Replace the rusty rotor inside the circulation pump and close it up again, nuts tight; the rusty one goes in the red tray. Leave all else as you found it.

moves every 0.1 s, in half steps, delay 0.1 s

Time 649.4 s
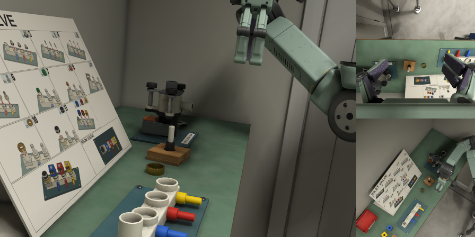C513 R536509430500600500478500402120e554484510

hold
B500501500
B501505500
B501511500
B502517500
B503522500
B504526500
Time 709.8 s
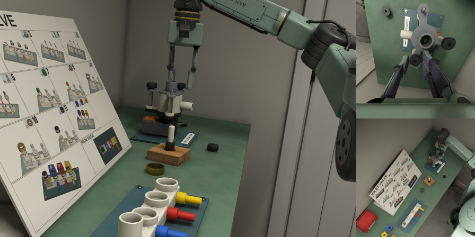C513 R508529500500600500404500527033e587498468

R500500500500612502500
R500500500500614500500
R500500500498614500500e500496498
R500500500500616500500e500500500
R500500500500614500500e502502500
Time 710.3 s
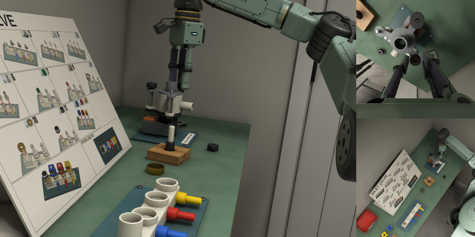C513 R508529500500600500475500597033e588495467

R500498500500614500500e500500500
R500500500500614500500e500504502
R500500500500614500500e500504502
R500500500500612500500
R500500500500612500500e502502500
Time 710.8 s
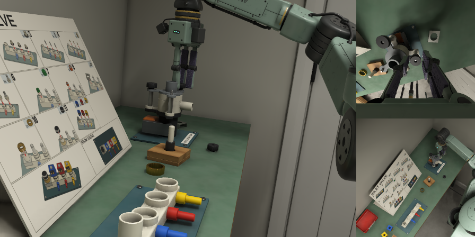C513 R508529500500600500571500571033e588495467

R500500500500612500500e500504502
R500502500500612500500e500502500
R500500500500612500500e500500500
R500498500500612500500e500500500
R500500500500612500500e500496498
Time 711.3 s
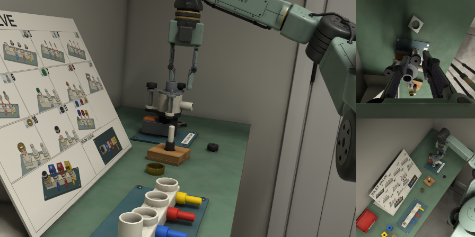C513 R508529500500600500597500476033e588496467

R500500500500608500500e500502500
R500500500500568500500
hold
R500500500500504500500
hold
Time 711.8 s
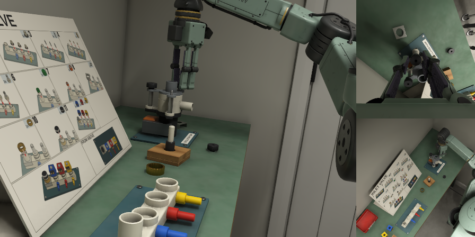C513 R508529500500600500565500424033e588496467

R500500500
R500500500500492500489
R500500500500454500500
R500500500500412500500
R500500500500390500500
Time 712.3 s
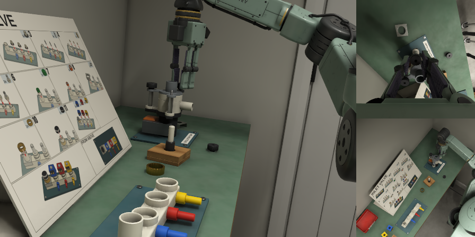C513 R508529500500600500586500448025e588497468

R500502500500386500500
R500502500500386500500e500502502
R498502500500386500495
R498502500500388500500
R498502500500388500500e498502500
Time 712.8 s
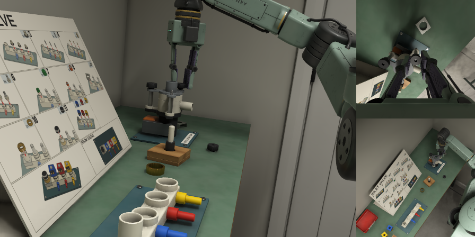C513 R508529500500600500588500547025e587500469

R498502500500386500500e503492495
R498502500500384500500
R498502500500386500500e500506502
R498502500500388502500e504494497
R498502500500388502500
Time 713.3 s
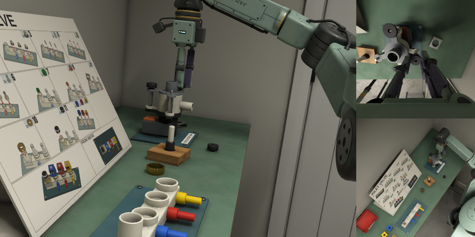C513 R508529500500600500503500600024e587499469

R498502500500388500500e498506502
R498502500500386500500e500496498
R498502500500384500500
R498502500500384500500
R498502500500388500500e502498500
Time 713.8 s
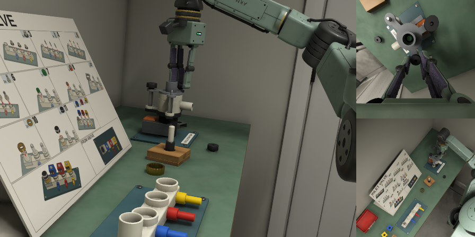C513 R508529500500600500416500554024e587500469

R498502500500386500500e502492498
R498502500500400500510
R498502500500480500508
R498502500500562500500
R500498500500604500500
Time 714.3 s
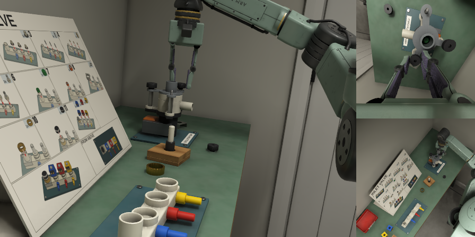C513 R508529500500600500402500518033e587499469

R502498500500612500500
R500500500500614500500
R500500500500612500500e503492495
R500500500500616502500e502500500
R500500500500616502500e502504502
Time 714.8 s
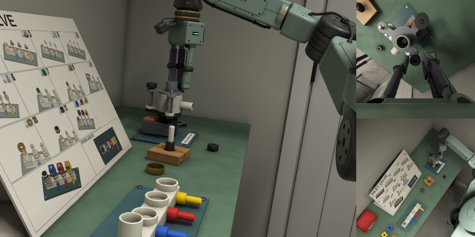C513 R508529500500600500465500594032e588495467

R500500500500614500500e500500500
R500500498500612500500e500498500
R500500500500612500500e500500500
R500500500500614500500e500506502
R500500500500612500500
